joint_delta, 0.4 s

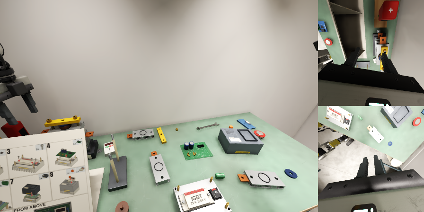R joints 127 57 -103 86 -71 109 -34, 439 -341 376, 0 1 -100, 90 -44 0, 18. L joints 120 81 -103 80 -88 108 -82, 382 537 288, -1 0 -100, 99 16 -1, 62. Torso joints 424. Base. Camera 129 17 523, 85 17 -50, 19 -98 0

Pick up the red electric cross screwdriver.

R500500500500500501500500 L454442500238459456388500 B500500500
